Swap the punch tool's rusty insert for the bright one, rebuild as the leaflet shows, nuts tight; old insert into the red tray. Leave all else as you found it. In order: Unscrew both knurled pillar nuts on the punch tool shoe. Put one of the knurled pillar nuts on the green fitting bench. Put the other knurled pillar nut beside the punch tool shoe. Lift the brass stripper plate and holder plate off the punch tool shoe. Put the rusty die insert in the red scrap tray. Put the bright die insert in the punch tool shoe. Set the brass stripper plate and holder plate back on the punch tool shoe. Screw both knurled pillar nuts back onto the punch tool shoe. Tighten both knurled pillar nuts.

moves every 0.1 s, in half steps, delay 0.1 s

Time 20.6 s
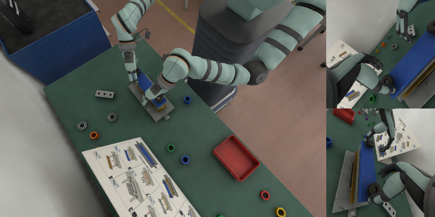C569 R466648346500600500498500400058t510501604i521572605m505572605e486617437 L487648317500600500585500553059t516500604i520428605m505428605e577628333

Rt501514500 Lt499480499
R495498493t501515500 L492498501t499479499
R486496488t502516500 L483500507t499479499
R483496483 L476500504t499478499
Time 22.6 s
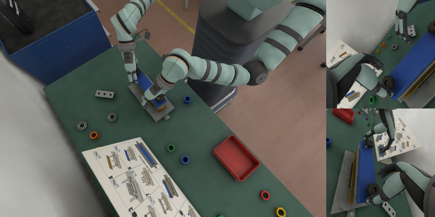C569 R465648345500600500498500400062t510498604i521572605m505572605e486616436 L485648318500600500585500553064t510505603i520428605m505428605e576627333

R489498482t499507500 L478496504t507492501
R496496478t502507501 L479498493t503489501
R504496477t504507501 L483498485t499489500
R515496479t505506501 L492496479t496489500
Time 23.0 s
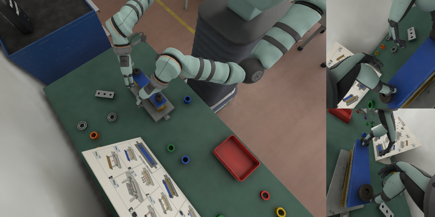C569 R463648341500600500499500400055t507505604i521572605m505572605e487613432 L480649317500600500585500553057t519498604i520428605m505428605e572624333

R524496486t506504500 L502496475t495491500
R528496495t507502500 L512496476t493494500
R530498507t507499500 L521496482t494498500
R525498516t506496501 L525498494t495502500
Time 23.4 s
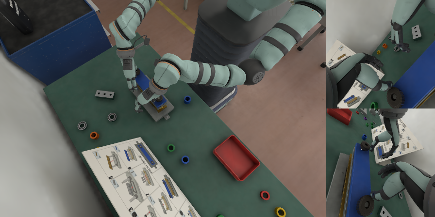C569 R467648338500600500499500400047t511513604i521572605m505572605e488614430 L481648312500600500585500553046t515487604i520428605m505428605e572623332

R516498524t503493501 L525498504t497504500
R505498528t501493500 L522498513t499506501
R495498529t498494500 L517496519t502507501
R486498525t496494500 L508498525t503507501
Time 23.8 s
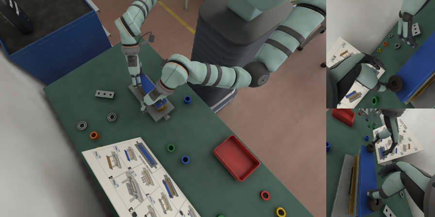C569 R470648343500600500498500400052t519508605i521572605m505572605e487617436 L487648313500600500585500553050t507491604i520428605m505428605e577627331

R479498518t494496500 L499498529t506505500
R473498508t492499499 L490498526t507502500
R473498498t491504499 L481498521t508498500
R478498487t492508500 L476498512t507494501
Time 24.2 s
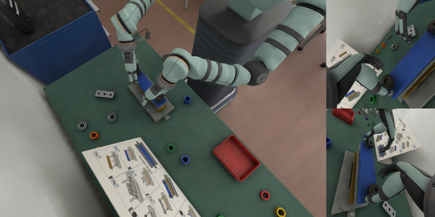C569 R465648346500600500498500400060t513499604i521572605m505572605e486616437 L486648318500600500585500553060t513501604i520428605m505428605e576627334

R486498478t496509500 L474498500t504491500
R498496474t500507500 L480498489t500492500
R508494476t502506500 L487496482t498493500
R519494483t503504500 L497494480t496496500
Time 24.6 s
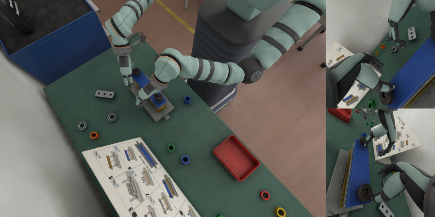C569 R463648340500600500499500400052t508508604i521572605m505572605e487613432 L480649316500600500585500553051t518492604i520428605m505428605e572624334

R525496490t504502501 L505494479t495498500
R526496498 L511496482t494501500
R525498506t505497501 L518496485t495503500
R521498515t505494500 L523496492t496505500
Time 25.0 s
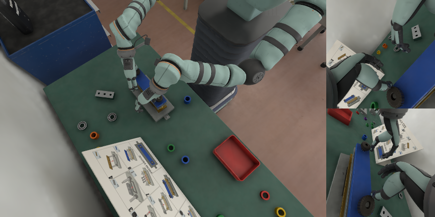C569 R467648339500600500499500400046t510514604i521572605m505572605e488614431 L481648312500600500585500553046t514487604i520428605m505428605e572623332

R514498524t504492500 L527498502t497506500
R507498531t501491500 L524498512t499507500
R500498535t498491500 L518496521t502507500
R487500534t496492500 L508496525t503505500
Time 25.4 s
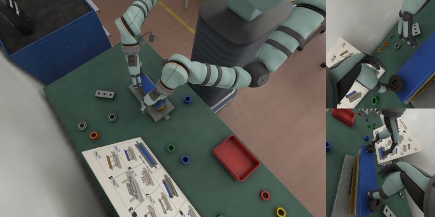C569 R470648344500600500498500400052t517507605i521572605m505572605e487618436 L487648313500600500585500553052t508493604i520428605m505428605e577627332

R477498534t495495500 L498498527t505503501
R479498532t495499500 L490498526t507500501
R490500528t497502500 L481498521t508496501
R499500518t500504500 L478498514t507492501
